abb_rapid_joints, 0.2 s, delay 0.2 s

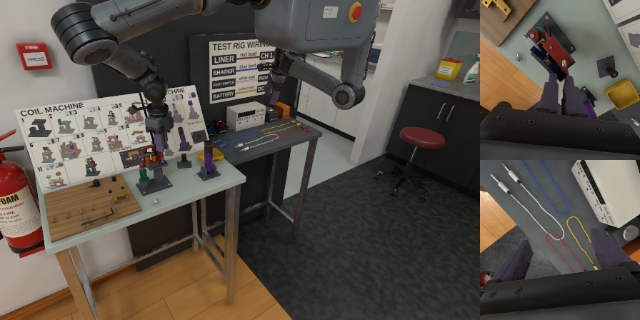R joints -10 5 -11 120 31 -99 95, 391 -218 1098, 19 8 -98, 91 -40 14, 94. L joints 6 73 -43 117 -64 -32 -23, 266 374 1040, 0 0 -100, 63 -77 0, 12. Torso joints 711. Base. Camera -601 650 1523, 70 -50 -51, -56 -83 5
T_ROB_R: MoveAbsJ [-10.2,4.5,-11.0,120.0,30.8,-98.9,95.1], vmax, fine, tool0;
T_ROB_R: g_MoveTo 94.0;
T_ROB_L: MoveAbsJ [6.5,72.5,-43.2,117.5,-64.4,-31.8,-22.8], vmax, fine, tool0;
T_ROB_L: g_MoveTo 12.4;
Set_torso [711.4];
Set_base [0.0,0.0,0.0];

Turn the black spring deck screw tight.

T_ROB_L: MoveAbsJ [5.0,69.9,-39.2,116.4,-67.8,-32.9,26.0], vmax, fine, tool0;
